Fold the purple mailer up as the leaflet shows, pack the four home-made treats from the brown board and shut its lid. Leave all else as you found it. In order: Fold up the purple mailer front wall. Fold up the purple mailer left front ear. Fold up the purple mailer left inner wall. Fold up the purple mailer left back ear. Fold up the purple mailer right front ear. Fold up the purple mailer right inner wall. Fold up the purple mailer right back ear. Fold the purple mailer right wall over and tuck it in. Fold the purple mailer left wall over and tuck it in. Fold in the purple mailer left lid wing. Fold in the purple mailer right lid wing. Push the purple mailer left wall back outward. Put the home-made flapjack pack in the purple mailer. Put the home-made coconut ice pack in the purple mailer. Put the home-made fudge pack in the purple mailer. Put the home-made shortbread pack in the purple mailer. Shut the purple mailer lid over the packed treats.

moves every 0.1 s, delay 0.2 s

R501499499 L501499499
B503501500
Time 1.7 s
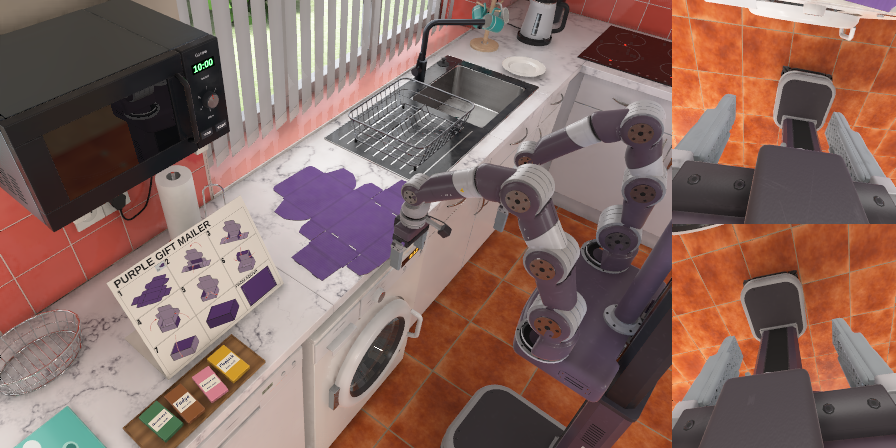C544 R630768536500600500567500574094e679668511 L553767496500600500568500573094e600675458

B513504499
B525509499
B538513498
B548516497
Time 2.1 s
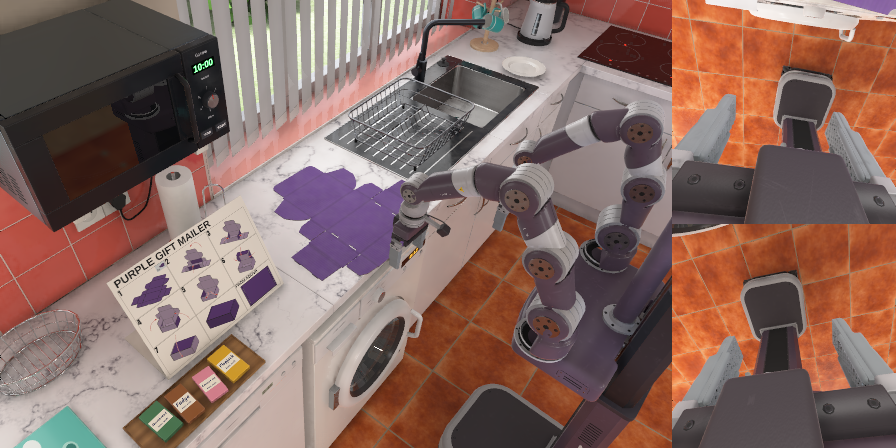C544 R629768536499600500567500574094e677668512 L551766497500600500568500573094e598675459

R496501502 B556518497
B560520497
B562521497
B561521497
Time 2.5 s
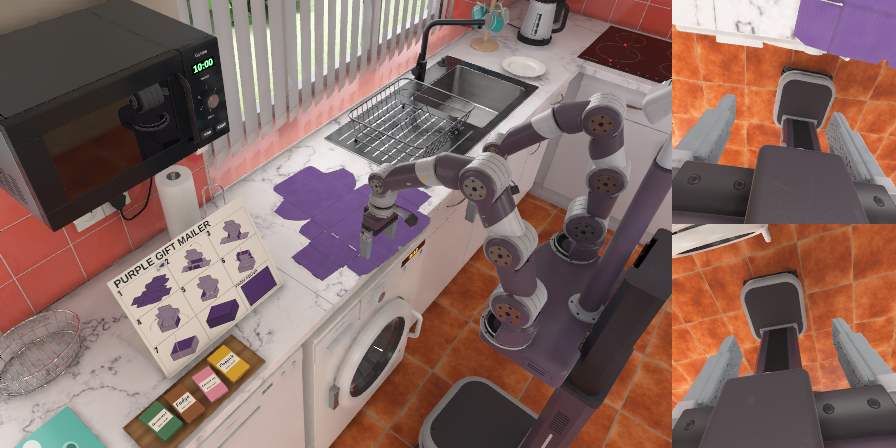C544 R608769546500600500568500573094e660668520 L530767507500600500569500573094e580676467

B556519497
B549516497
B540513498
B529510499
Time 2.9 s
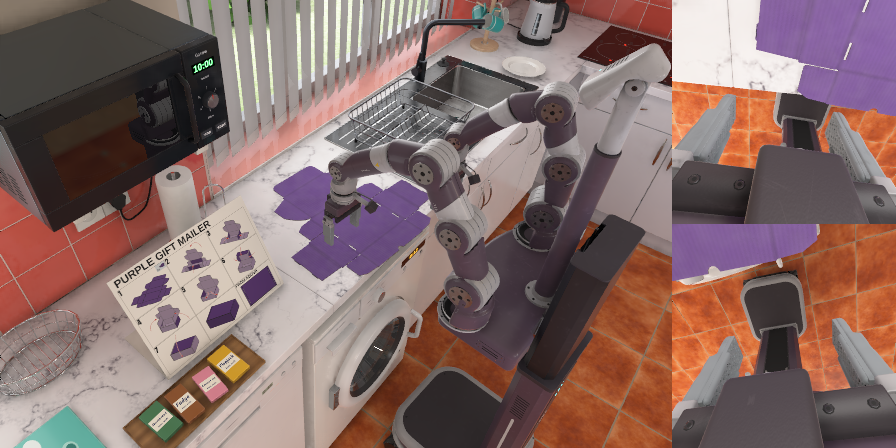C544 R585769557500600500569500573094e636668531 L507767519501600500569500572094e556675479

B516506499
hold
hold
hold
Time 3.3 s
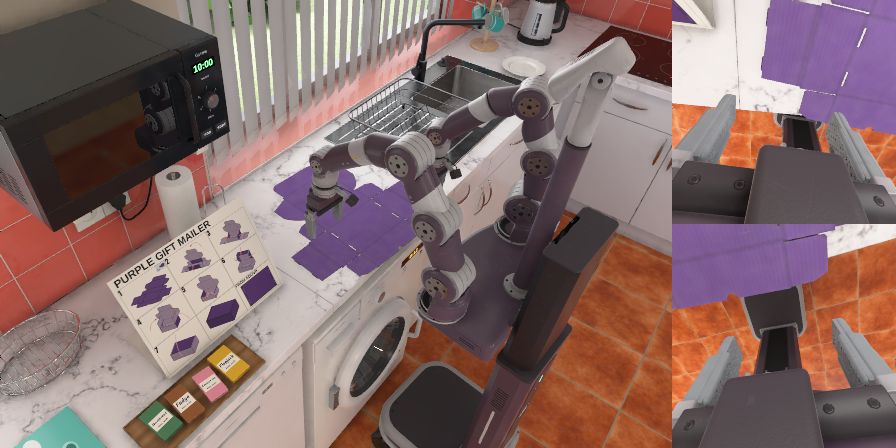C544 R575769562500600500569500572094e625668536 L497767524501600500570500572094e544675484

hold
hold
hold
hold
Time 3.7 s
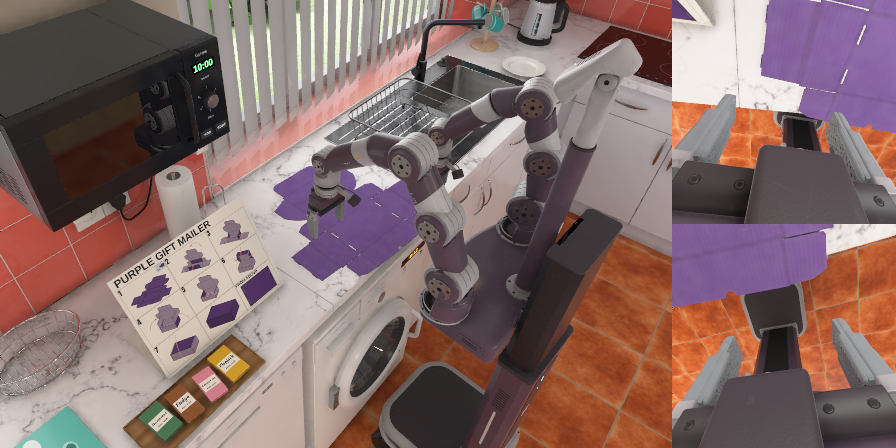C544 R576768562500600500569500572094e624668536 L498766524500600500570500572094e544675485

hold
hold
R501495500e499496501 L501495500e499496501
R500489500e499489501 L500489500e499490501
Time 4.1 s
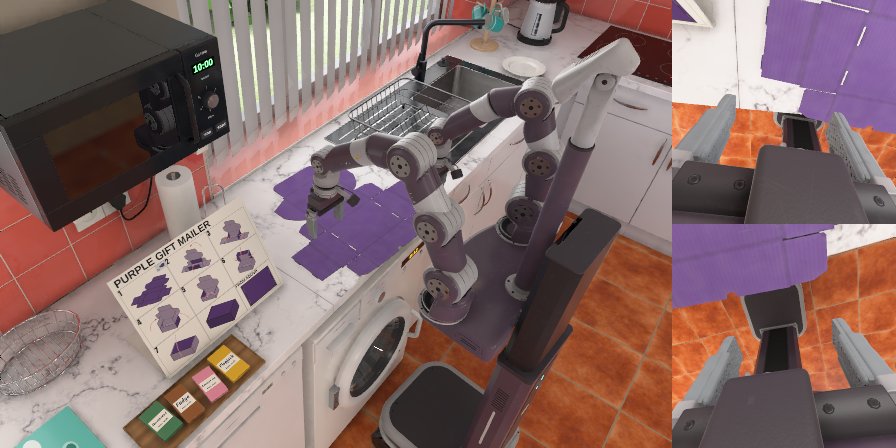C544 R576768562500600500569500572094e624668536 L498766524500600500570500572094e544675485

R500485500e499485500 L500485500e500486500
R501489499e499489500 L501488499e500489500
hold
hold
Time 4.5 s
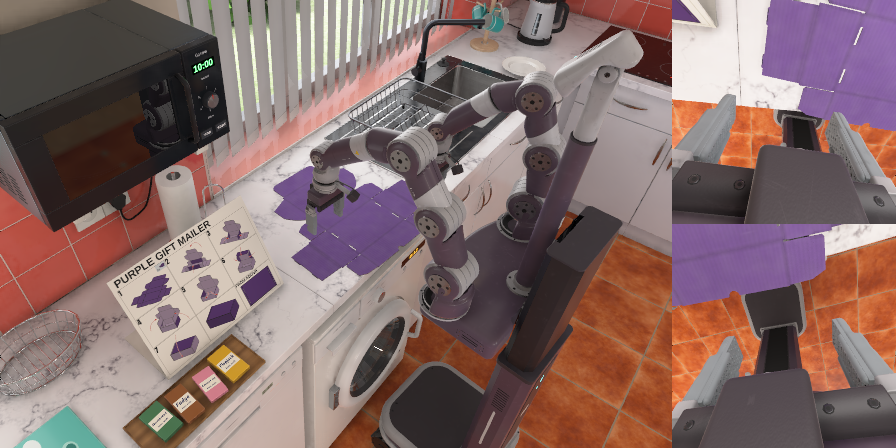C544 R576764562500600500569500572094e624665536 L497762524500600500570500572094e544672485

hold
hold
hold
R486510506500486503494 L516512503500514501500
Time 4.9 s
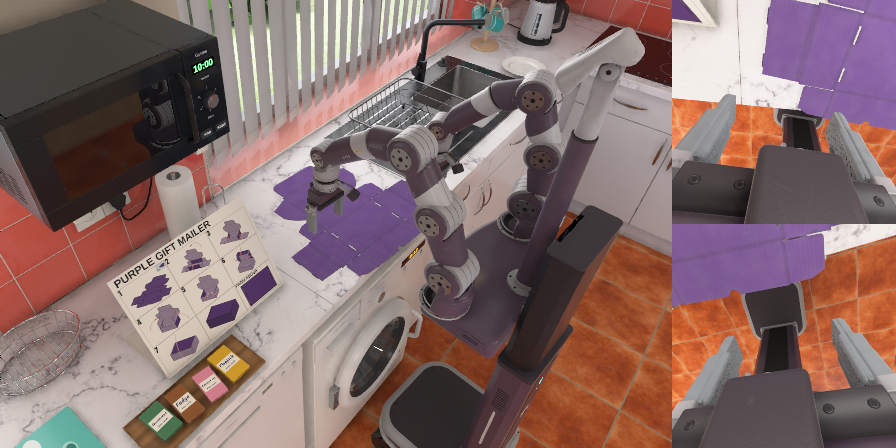C544 R576764562500600500569500572094e624664536 L497762524500600500570500572094e544671485

R469522513500471507487 L531525508500529502495
R461529518500465508500 L538531511500536502500
R461529519500464509494 L537530511500536501500
R461528518501464509500 L538530511500536501500
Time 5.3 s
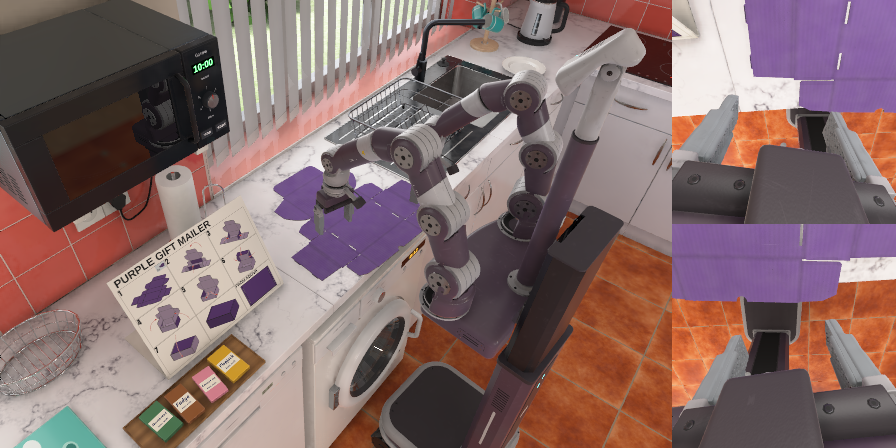C544 R567770565495600499548504588081e618666540 L505769527499600500586501551089e546671486

R461527518501464510493 L538530510500536501496
R461528517501464510500 L538530509501537502500
R461528518501464510493 L538531510501536502500
R461528518501464509500 L538531511501536501500
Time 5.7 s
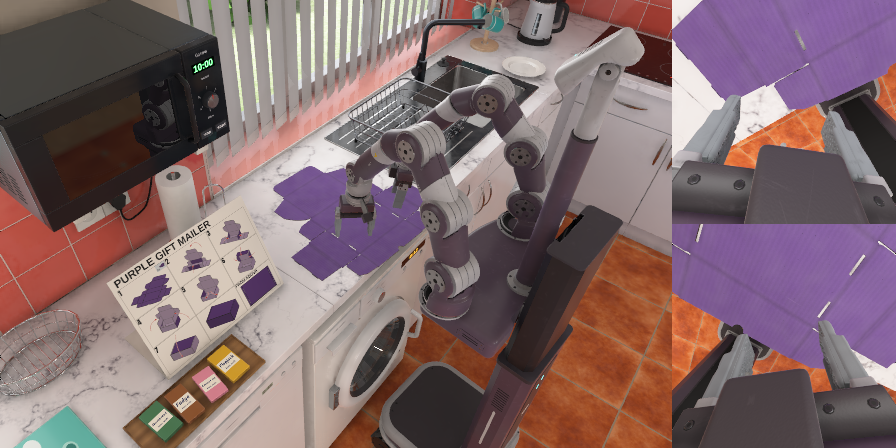C544 R551782572485599493498507600068e603674550 L520781532496600500600504502085e549672492

R461528518500465509494 L538531511500536501495
R460528518500465510500 L538531510500536501500
R463526517500467510500 L536529509501534501500
R477517510501478507500 L523518505501522500500
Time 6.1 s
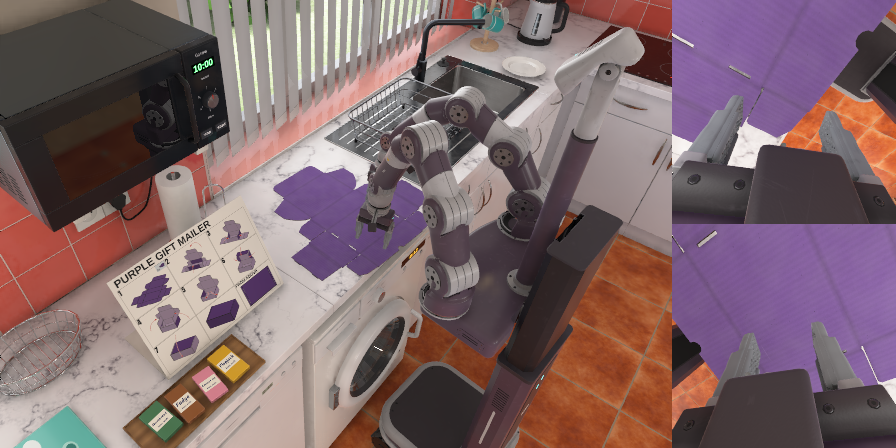C544 R534794579480597483448505586055e590689560 L535795537495600503587506452080e553677501

L510506501501509500500
R499499499
hold
hold
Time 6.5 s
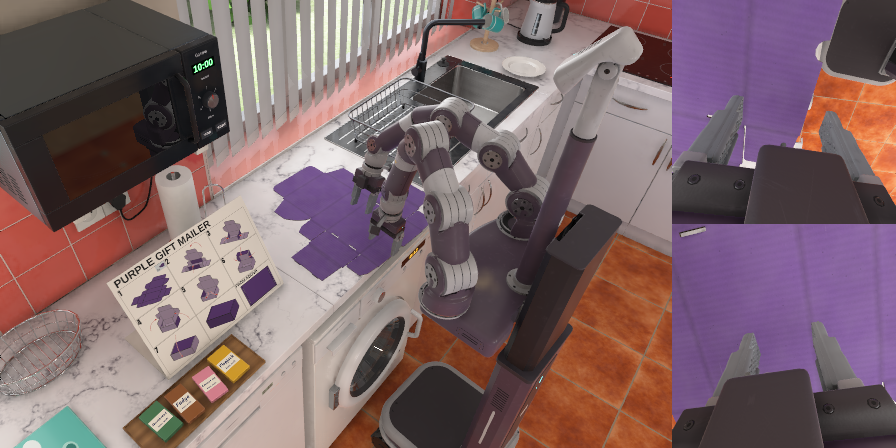C544 R526800582479595477428500569055e583701566 L543801539495600505571507430080e556681507

R500500500500500500500
R499506500
R498517499
R498521499
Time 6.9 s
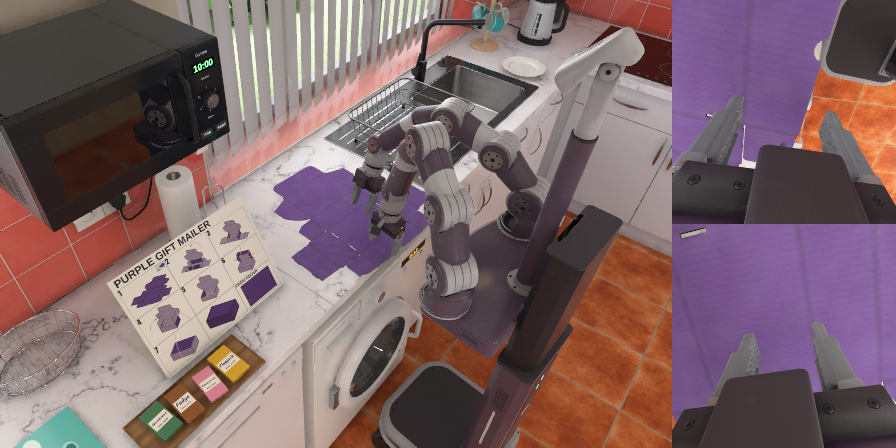C544 R525800582478595478428500570055e583701566 L543801539495600505572507431080e556681507

R499516500
R500510500
R501508499
R501506499
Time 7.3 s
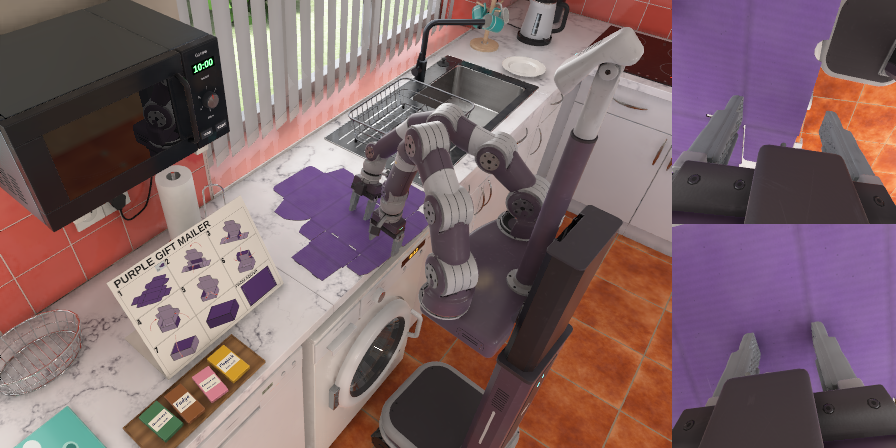C544 R525808582479595477428500569055e580706567 L543801539495600505572507431080e556681507

hold
hold
R501506499
R500507498
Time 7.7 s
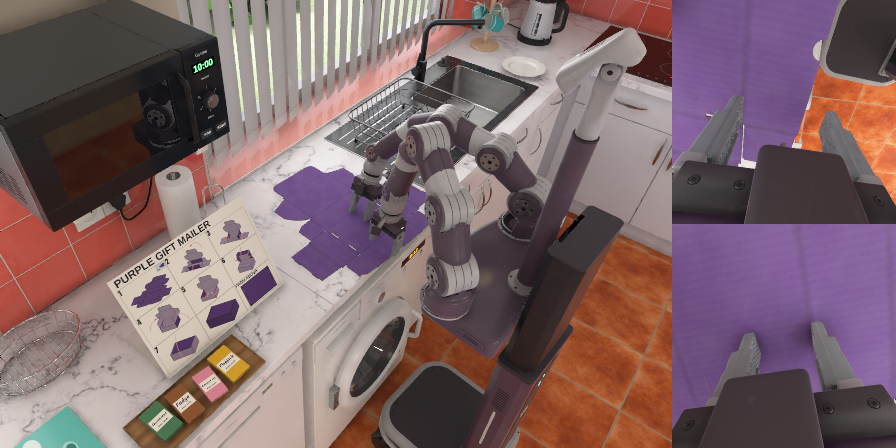C544 R525808582478595478428499569055e580707568 L543801539495600505572507431080e556681507

R497507494
R494507489
R491507486
R490507484
R490507484
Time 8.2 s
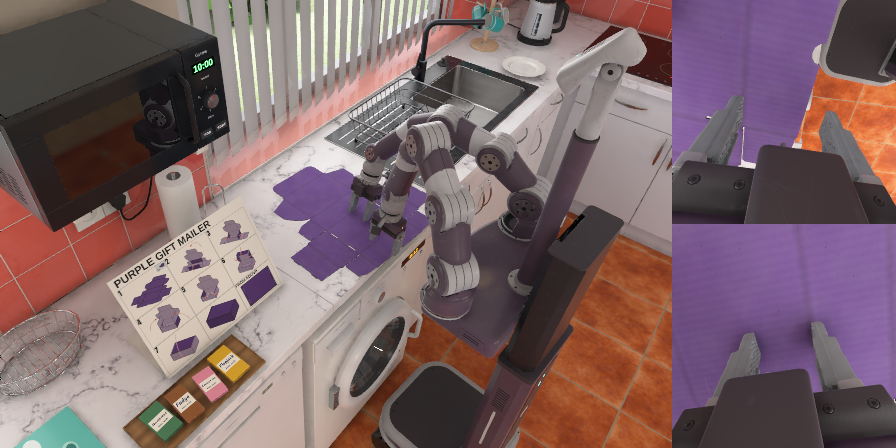C544 R524808581478595478428499570055e579707567 L544801539495600505572507431080e556681507

R492507484
R494507489
hold
hold
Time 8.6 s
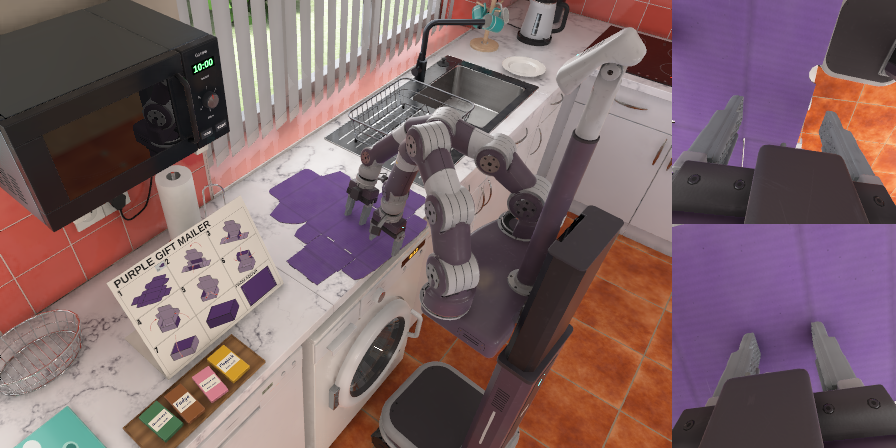C544 R520808577479595479428499570055e577707564 L543801539495600505572507431080e556681507

hold
R500506498 L499513500
R499506500 L498525500
L498524499
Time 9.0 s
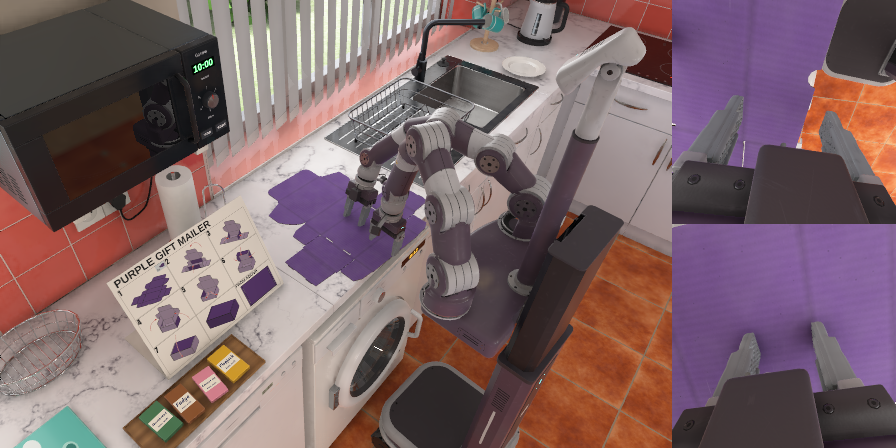C544 R520808576478595478428499569055e577707563 L543801539495600505572507431080e556681507

L499515500
L500511500
L499508500
L499506500
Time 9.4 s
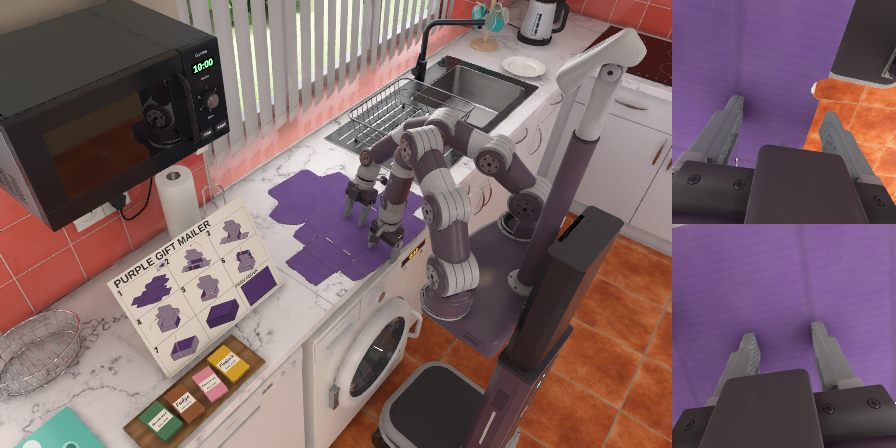C544 R520808576478595478428500569055e577707564 L543810539495600505572507431080e554688513

hold
hold
R500507500 L496502503
R499508500 L493499507
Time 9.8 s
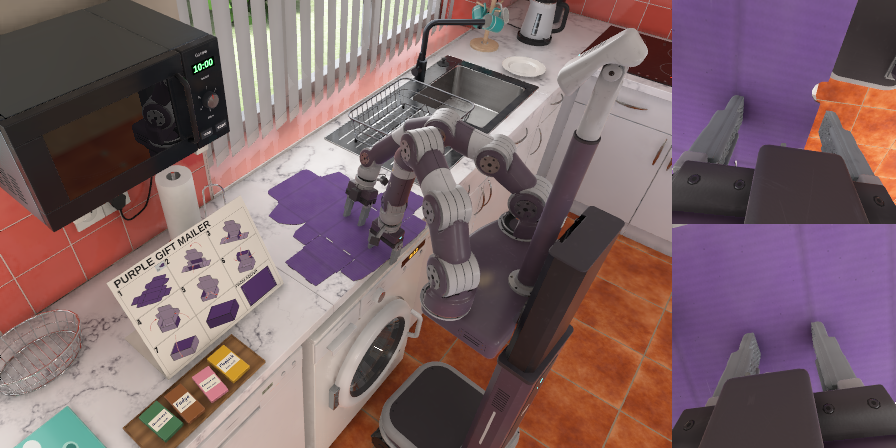C544 R520808576478595478428499569055e577708564 L543811539494600506572509431079e554688513

L492499508
L494499506
L496499504
L497498503
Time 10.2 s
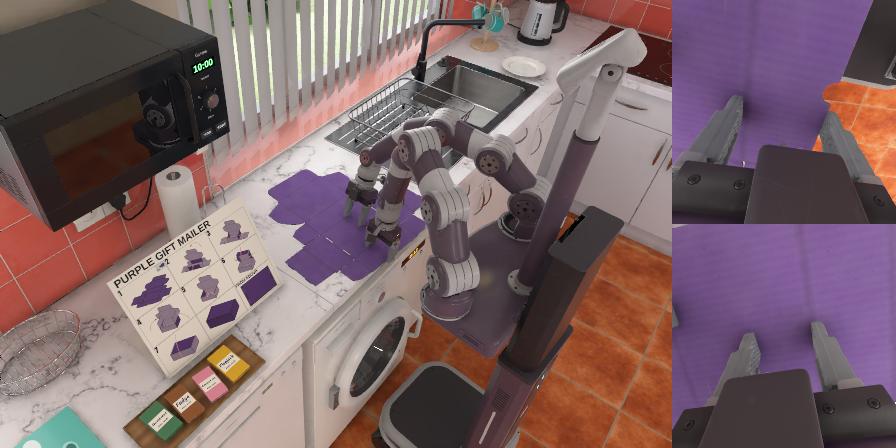C544 R520808576478595478428499570055e577708564 L541811541495600505572507431081e553689513

L498495503
L498492503
L497487504
L496484505
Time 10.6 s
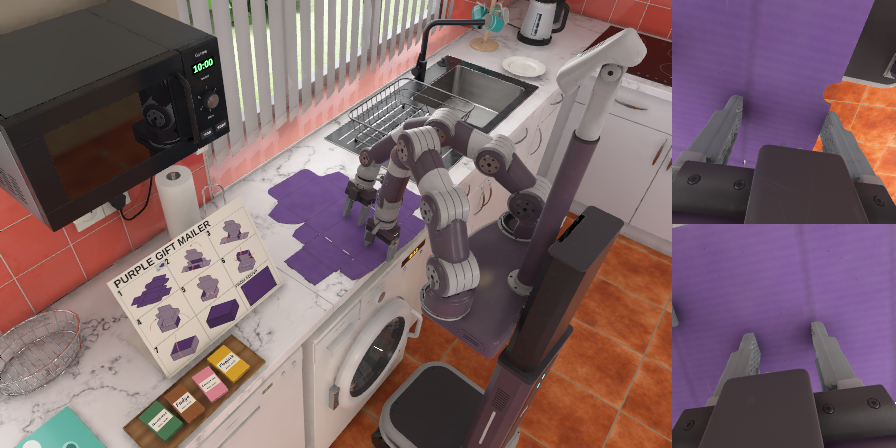C544 R519808576478595478428499570055e577708564 L540810541495600504572506430081e552689513

L495482506
L493480508
L489476512504500499500
L485474515508500498500
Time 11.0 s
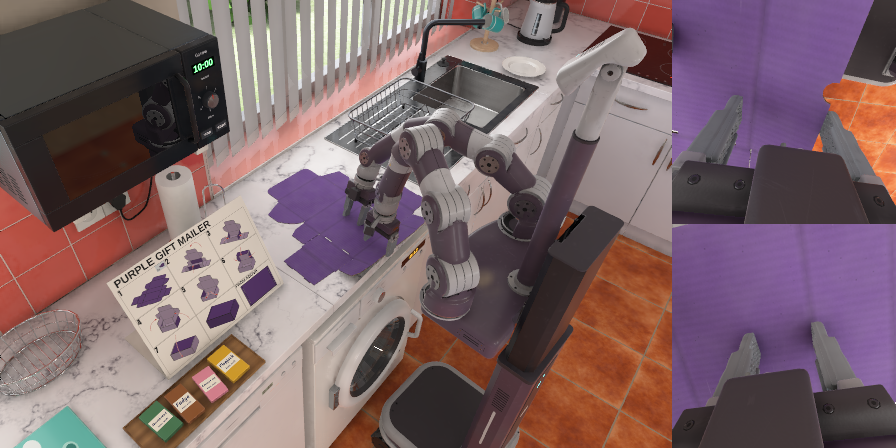C544 R519808577478595478429499570055e577708564 L539804542495600504572506430081e553685511

L479476516512501497500
R502509497 L474481515513501496500
L469486514513501496500
L467491512512501496500
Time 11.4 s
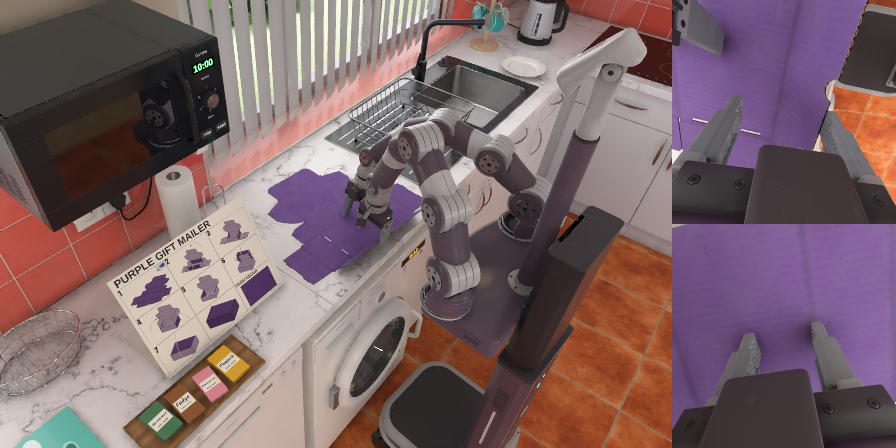C544 R519808577477595478429499570055e577708564 L533794547499599515571511431081e551680505

L467497511510501499500
L468504510507501502500
L469510510506501504500
L472513509505500505500
